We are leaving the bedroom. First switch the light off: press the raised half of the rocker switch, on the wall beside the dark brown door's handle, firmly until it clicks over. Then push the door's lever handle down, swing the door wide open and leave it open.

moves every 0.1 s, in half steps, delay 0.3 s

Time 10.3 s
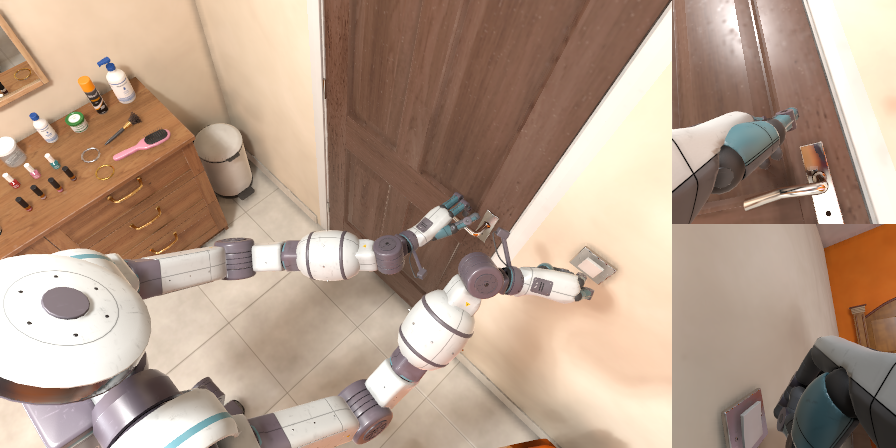C561 R643748353576556532562453437000t530555600i526559653m508555593e517799288 L592794415574561529465572440000t583382598i533399630m507395638e428800391

R518504514 L509540509
R515502512 L503540504e501502492
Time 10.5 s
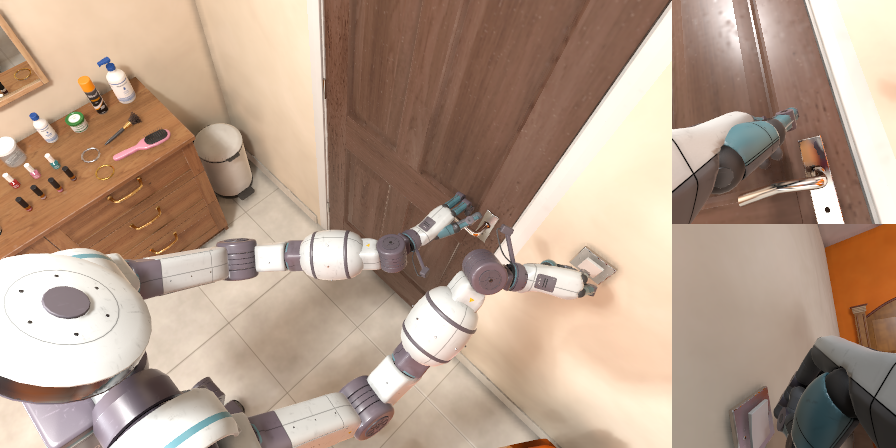C561 R646749357576557532562453437000t530555600i526559653m508555593e518798290 L595798418574561529464572440000t583382598i533399630m507395638e430800390

R513500512 L500536500
R513496512 L500530500
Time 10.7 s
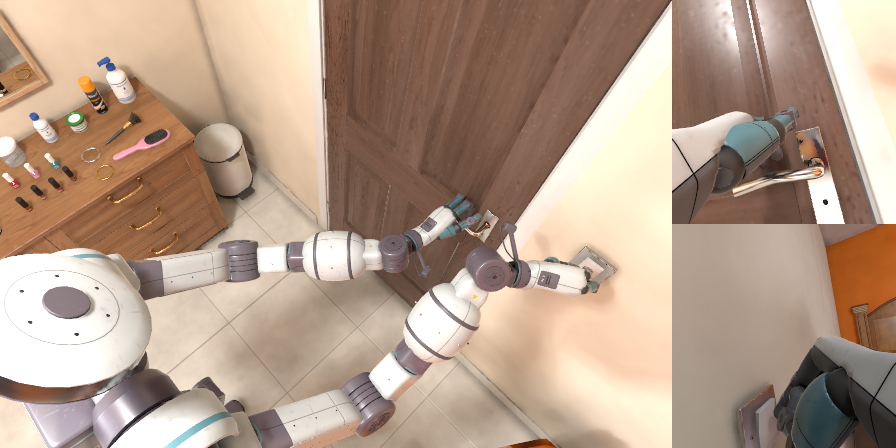C561 R648750359576557532562453437000t530555600i526559653m508555593e519796291 L597802419574561529464572440000t583382598i533399630m507395638e432799389

R511500509i500499500 L498528498
R511502511i500499500 L500520500
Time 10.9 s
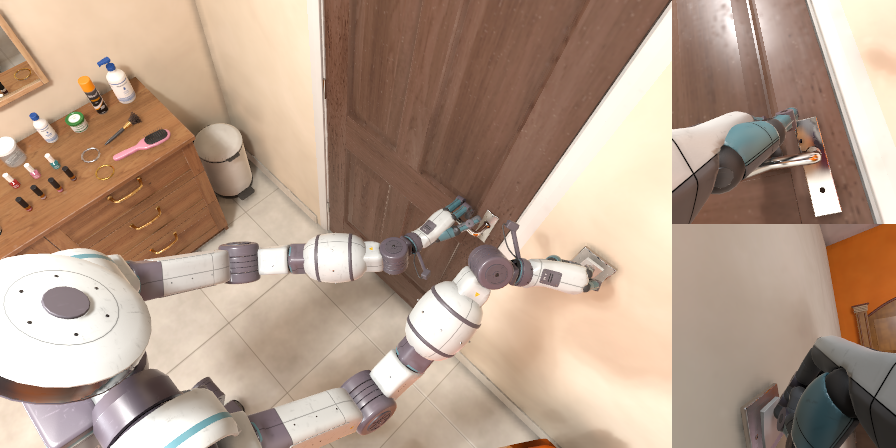C561 R650750360576557532562453437000t530555600i526559653m508555593e519795293 L597806419574561529465572440000t583382598i533399630m507395638e432800388

R507502509 L500512502
Ri500502501
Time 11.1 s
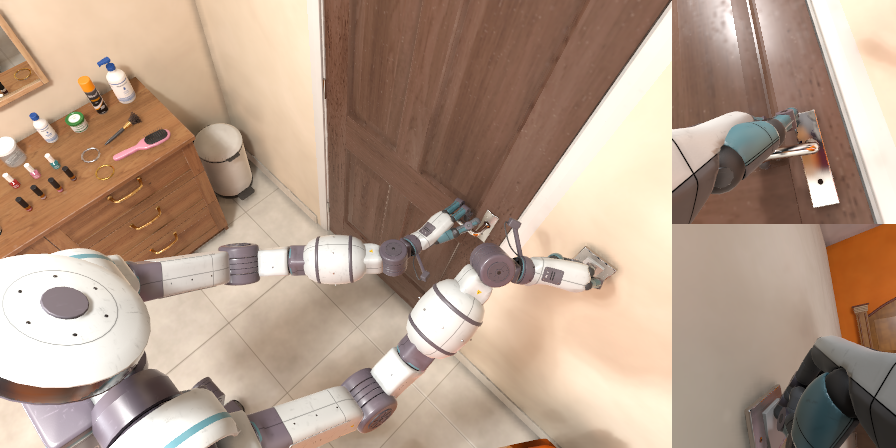C561 R651750360576556532562453437000t530555600i526559653m508555593e520794294 L597808419574561529465572440000t583382598i533399630m507395638e432800387

R507504509
hold
